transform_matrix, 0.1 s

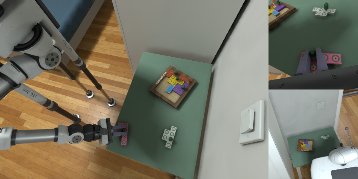R 608 -107 823, 63 48 -61, 61 -79 0, 16. Camera 810 -165 1577, -30 33 -90, 89 44 -13
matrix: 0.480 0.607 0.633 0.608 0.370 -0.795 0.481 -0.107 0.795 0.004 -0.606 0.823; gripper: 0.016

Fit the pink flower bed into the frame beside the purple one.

matrix: 0.512 0.533 0.674 0.624 0.325 -0.846 0.422 -0.098 0.795 0.003 -0.606 0.856; gripper: 0.000
